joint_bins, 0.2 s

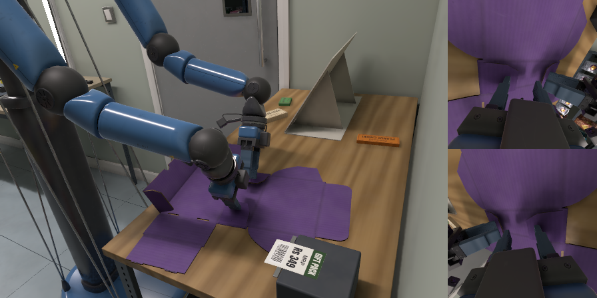R joints -5 24 52 33 -77 -4, 555 -53 41, -2 52 -85, 3 -85 -52, 50. L joints -7 22 56 33 -75 2, 552 38 41, 2 -53 -85, 3 -85 53, 50. Torso joints 812. Base. Camera 828 -641 513, -40 79 -47, 91 40 -10

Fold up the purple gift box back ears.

132 123 143 129 118 129 136 131 123 143 127 118 131 136 128 128 128 128
